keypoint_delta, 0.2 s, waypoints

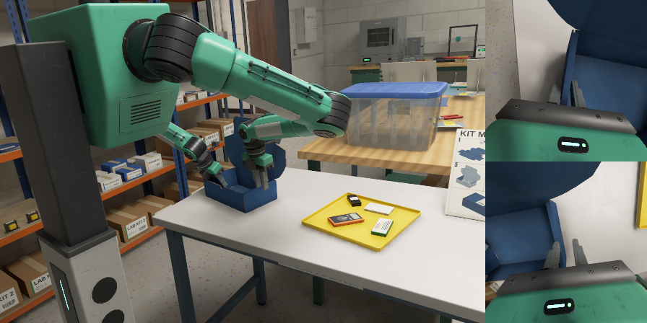R 21 500 1230, 8 99 8, 65 1 -76, 26. L -137 560 1429, 40 86 32, 65 -2 -76, 18. Base. Camera 590, -3 31 95, 100 9 0

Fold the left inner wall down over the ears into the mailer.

R499510500506501492500499499 L499505503486502516509501489 B500500500
